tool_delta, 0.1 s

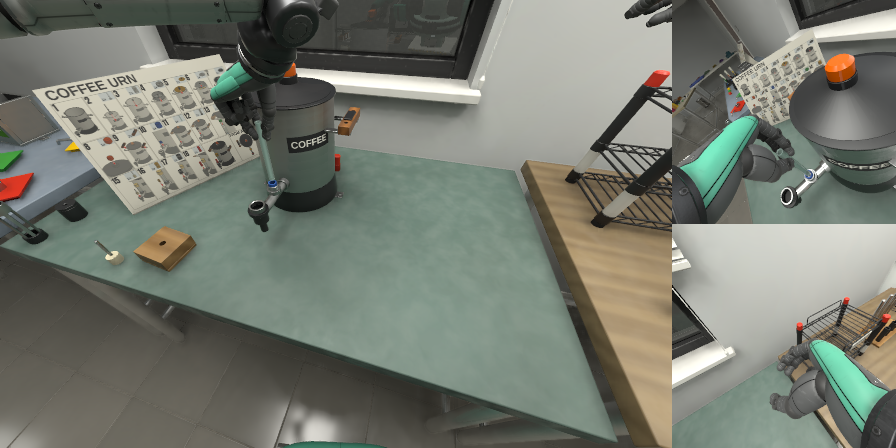R 394 34 400, -33 77 55, 91 11 40, 35, tips 15 22 125, 24 71 126, 7 72 125, -10 40 66, -21 39 60. L -134 195 416, -2 99 16, 85 10 -51, 1, tips 16 -39 125, 24 -54 125, 6 -57 126, -10 -43 56, -22 -42 51. Base. Head 2 30. Camera 1168, -1 72 69, 100 1 0

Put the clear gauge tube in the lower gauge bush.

R500499500t500500500i500500500m500500500r500501500l500500500 L499500500500499500499t499489496i499504498m500507497r500500500l501501501 B500500500
